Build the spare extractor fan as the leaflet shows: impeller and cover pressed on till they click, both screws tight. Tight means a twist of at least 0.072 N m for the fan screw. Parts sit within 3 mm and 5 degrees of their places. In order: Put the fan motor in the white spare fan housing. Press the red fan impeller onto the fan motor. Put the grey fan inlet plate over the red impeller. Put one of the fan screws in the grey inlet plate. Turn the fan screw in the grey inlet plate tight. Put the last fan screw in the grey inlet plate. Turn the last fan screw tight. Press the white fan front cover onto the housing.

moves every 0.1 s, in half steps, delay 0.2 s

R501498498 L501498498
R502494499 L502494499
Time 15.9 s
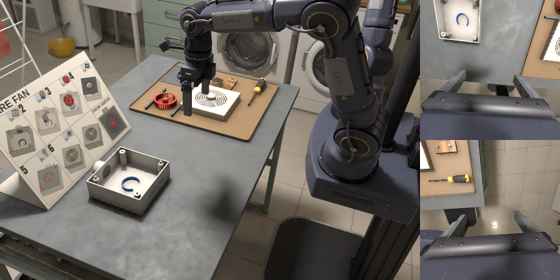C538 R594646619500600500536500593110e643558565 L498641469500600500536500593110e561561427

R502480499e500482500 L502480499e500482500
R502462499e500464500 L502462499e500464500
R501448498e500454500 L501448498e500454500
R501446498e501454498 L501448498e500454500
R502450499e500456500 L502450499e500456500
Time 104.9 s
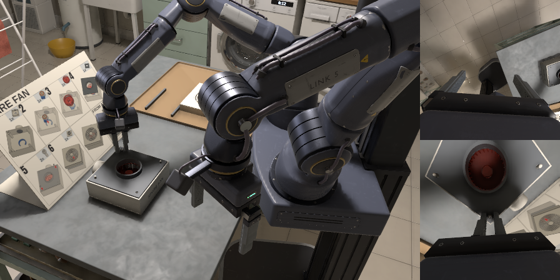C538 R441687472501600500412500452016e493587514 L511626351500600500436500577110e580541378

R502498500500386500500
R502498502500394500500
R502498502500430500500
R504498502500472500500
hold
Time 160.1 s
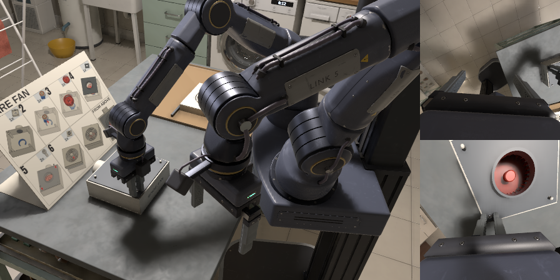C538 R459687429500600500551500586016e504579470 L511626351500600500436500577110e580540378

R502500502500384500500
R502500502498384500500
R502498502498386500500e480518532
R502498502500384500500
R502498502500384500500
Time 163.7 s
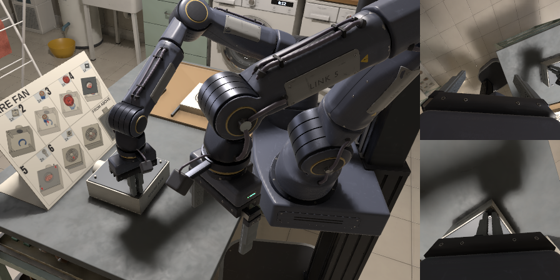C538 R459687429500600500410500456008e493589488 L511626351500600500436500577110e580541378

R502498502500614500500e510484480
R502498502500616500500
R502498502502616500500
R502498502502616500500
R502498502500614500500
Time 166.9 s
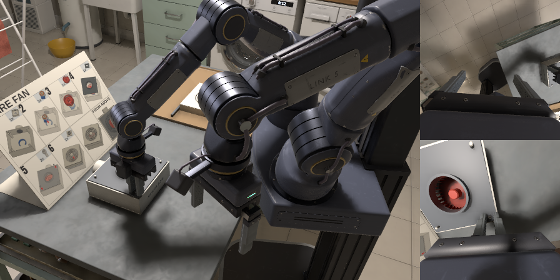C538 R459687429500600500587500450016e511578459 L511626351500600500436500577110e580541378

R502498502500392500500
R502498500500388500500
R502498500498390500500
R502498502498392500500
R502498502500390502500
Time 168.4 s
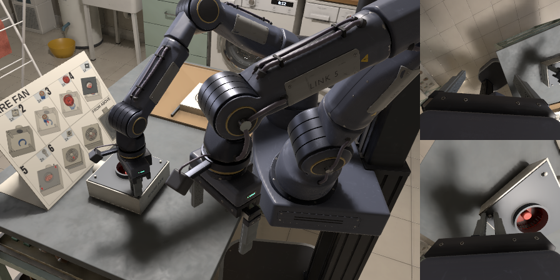C538 R459687429500600500433500574016e497584481 L511626351500600500436500577110e580540378

R502498502500390500500
R502498502500388500500
R502500502500392500500
R502500500500388500500
R502498500500390500500
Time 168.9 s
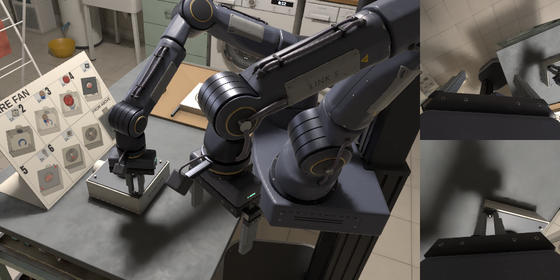C538 R459687429500600501401500484016e494588486 L511626351500600500436500577110e580540378

R502498502498388500500
R502498502498390500500e488524522
R502498502500392500500
R502498502500408500500
R502498502500450500500
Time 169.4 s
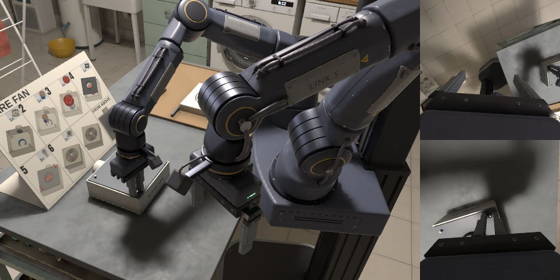C538 R459687429500600500458500409016e491593491 L511626351500600500436500577110e580541378

hold
R502498500
R502498500500500500484
hold
hold
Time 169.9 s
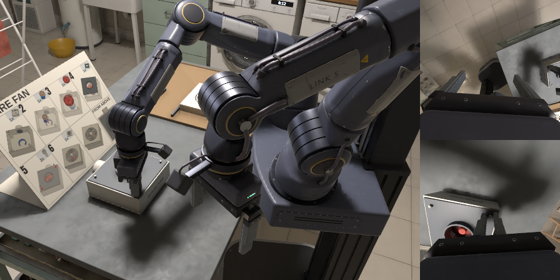C538 R459687429500600500489500401016e491594492 L511626351500600500436500577110e580541378

hold
hold
hold
R502498502500522502500
R502498502500564502500
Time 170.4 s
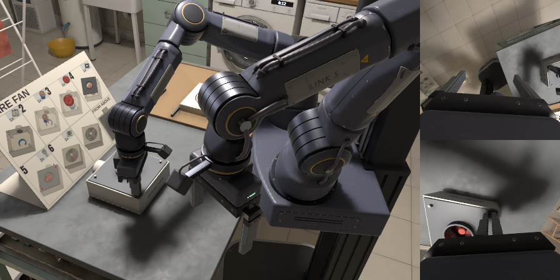C538 R459687429500600500489500401007e491594492 L511626351500600500436500577110e580541378

R502498502500598500500
R502498502500612500500e506486486
R502498502500614500500
R502498502500612500500
R502498502500616500500
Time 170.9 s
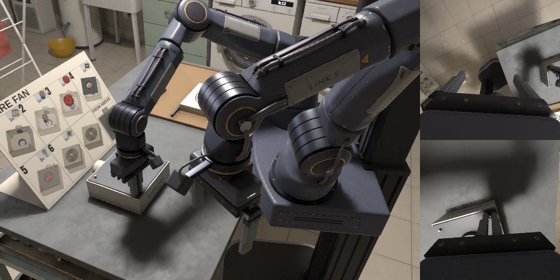C538 R459687429500600500428500430007e492590489 L511625351500600500436500577110e580540378

R502498502500614500500
R502498502500614500500
R502498502500614500500
R502498502502616500500
R502498502502616500500
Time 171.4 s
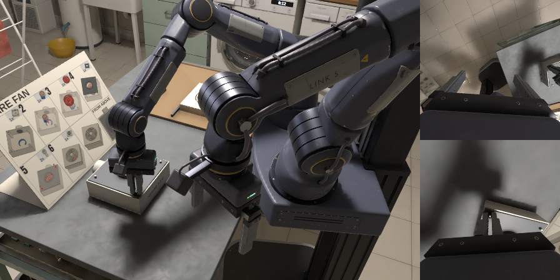C538 R459687429500600500403500524007e496585483 L511626351500600500436500577110e580540378

R502498502500614500500e512490480
R502498502500616500500
R502498502500616500500
R502498502500614500500
R502498502500614500500
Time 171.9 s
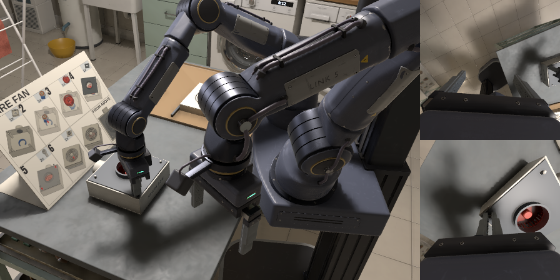C538 R459687429501600500470500596007e500581477 L511626351500600500436500577110e580541378

R502498502500614500500
R502498502502614500500
R502498502502614500500
R502498502500496500500
hold
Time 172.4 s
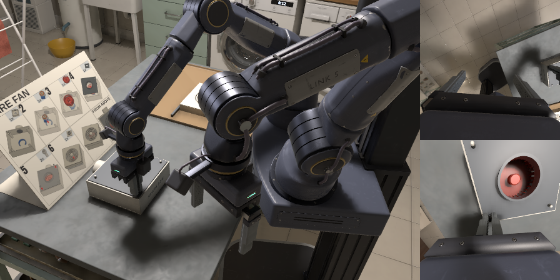C538 R459687429501600500558500582007e504579471 L511626351500600500436500577110e580541378

hold
hold
hold
R502498502500518500500
R502498502500534500500
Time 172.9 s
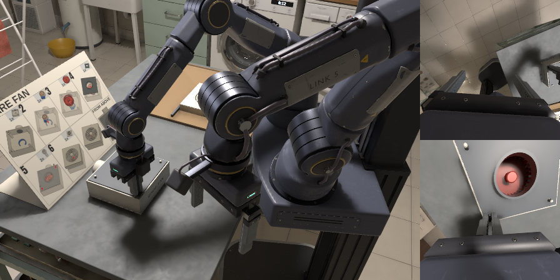C538 R459687429501600500556500583007e504579471 L511626351500600500436500577110e580541378

R502498502500544500500
R502498502500544500500
R502498502500534500500
R502498502500498500500
hold
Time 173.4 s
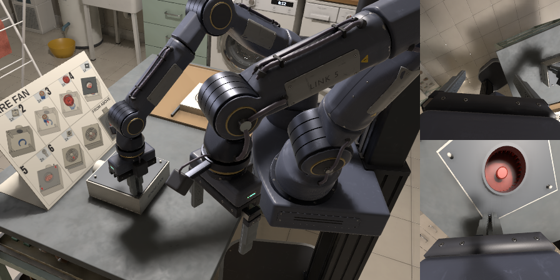C538 R459687429501600499578499563007e505578468 L511626351500600500436500577110e580541378

hold
hold
hold
R502498502500500500510
R502498502500500500509
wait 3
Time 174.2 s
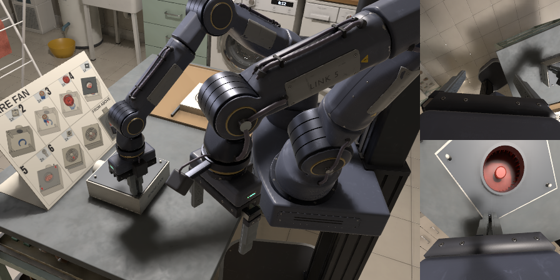C538 R459687429501600499575500566012e505579469 L511626351500600500436500577110e580541378

R502486500
R502470502500500500540
R508454516500504500540
R514450536500508500540
R521460566500514500540
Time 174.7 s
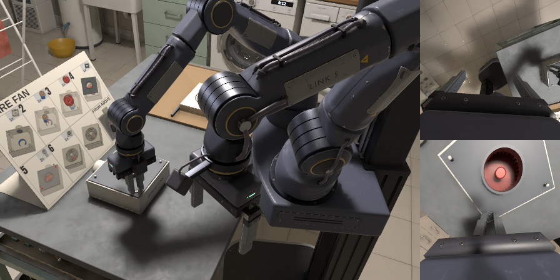C538 R459683429501600500576499566016e507575470 L511626351500600500436500577110e580541378

R531482592500520500540
R537496608500524500536
R537500608500526500500
R537500612500526500500
R537500612502526500500
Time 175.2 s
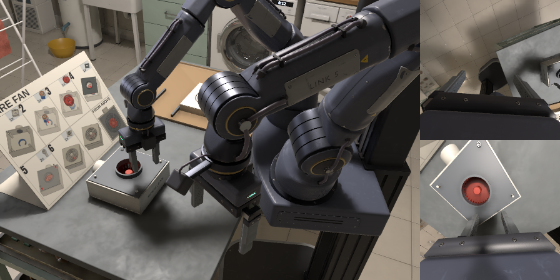C538 R465677446501600499584500555059e511564480 L511626351500600500436500577110e580541378

R537500610502526500500
R537500608500526500500
R539500612500526500500
R537500610502524500500
R537500608502524500500e519484562
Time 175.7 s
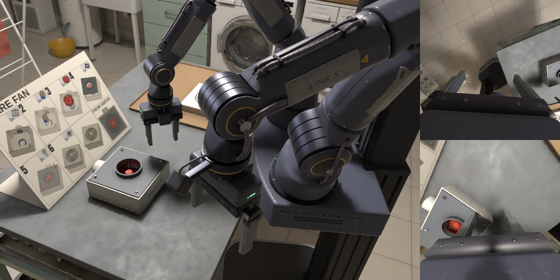C538 R474677475500600499594500534066e516555494 L511626351500600500436500577110e580541378

R537500610500526500500e519486566
R539500612500526500500
R537500610500524500500
R539500610502524500500
R539500612502526500500
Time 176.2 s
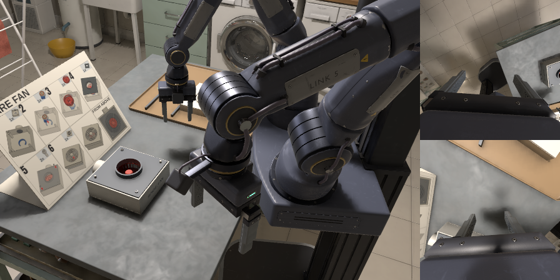C538 R483677503500600499599500512066e521551510 L511625352500600500436500577110e580541378

R543502609500526500500
R545502607500526500500
R551500605502526500500
R557500601502526500500
R559508597500524500500
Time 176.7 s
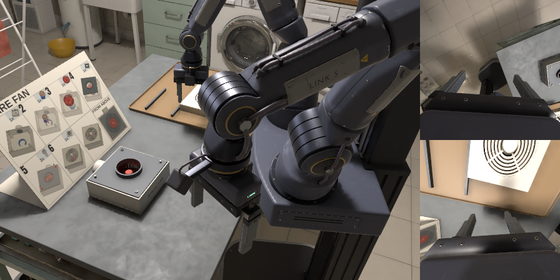C538 R494678534500600500599500487066e530549528 L511625352500600500436500577110e580541378

R555516593500524500500
R543520581500522500500
R529522560502516500500
R520520542502510500500
R514516528500508500500
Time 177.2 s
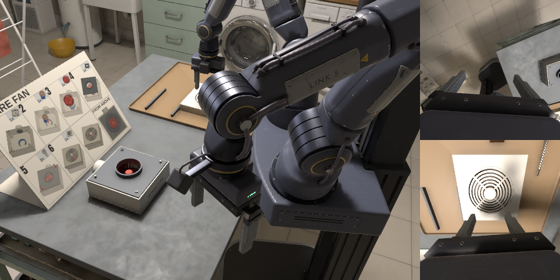C538 R506681556500600499595500468066e534551538 L511625352500600500436500577110e580541378

R510510518500506500500
R508508512
R504504508502502500500
R502502506500502500500
hold
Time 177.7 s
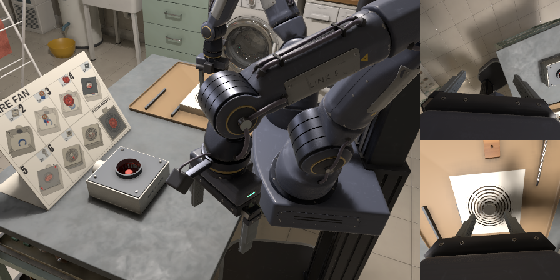C538 R509685563500600500592500461066e533555543 L511625352500600500436500577110e580541378

R502500500
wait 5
R502500498
hold
hold
hold
